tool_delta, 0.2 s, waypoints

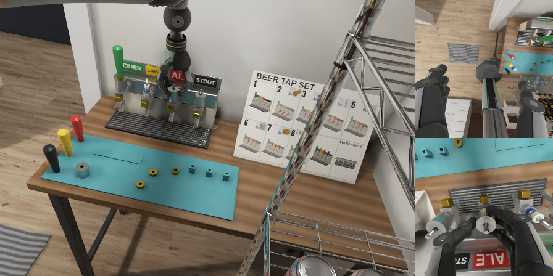R -47 493 780, 1 100 -1, -98 1 21, 29, tips 0 -20 144, 23 13 144, 0 27 147, -23 13 144. L -572 128 760, 0 100 0, 98 0 -18, 126, tips 0 76 145, 23 -74 147, 0 -74 147, -23 -74 147. Base. Camera 671, 8 66 75, 99 -12 0

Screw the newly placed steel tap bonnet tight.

R502501501501501596485t500510496i500500500m500485496r500500500 L500499500500500500500 B500500500
